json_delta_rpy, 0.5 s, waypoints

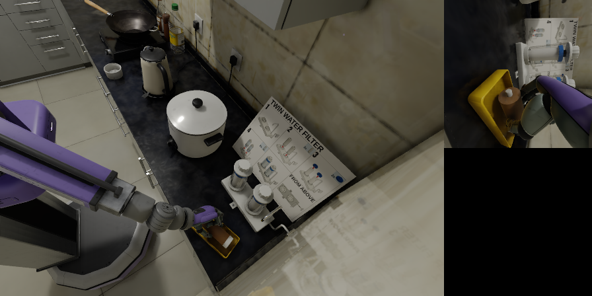R 590 -345 45, 34 -58 -74, 87 50 0, 36, tips 15 21 122, 23 71 123, 6 71 123, -8 28 64, -17 31 56. Base. Camera 474 -479 812, 28 49 -83, 93 -35 12

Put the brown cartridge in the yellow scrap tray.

{"arm": {"position": {"x": 0.0, "y": 0.0, "z": -14.0}, "rotation": {"roll": 0.0, "pitch": 0.1, "yaw": 0.0}, "grip": 0.23, "thumb": {"thumb_x": 0.0, "thumb_y": 22.0, "thumb_z": -7.0}, "index": {"index_x": -0.9, "index_y": -9.4, "index_z": -1.7}, "middle": {"middle_x": -0.7, "middle_y": -13.4, "middle_z": -4.4}, "ring": {"ring_x": -0.4, "ring_y": 0.3, "ring_z": -1.3}, "little": {"little_x": 0.6, "little_y": 0.0, "little_z": 0.7}}, "base": {"forward": 0.3, "left": 0.2, "turn_left": 0.0}}
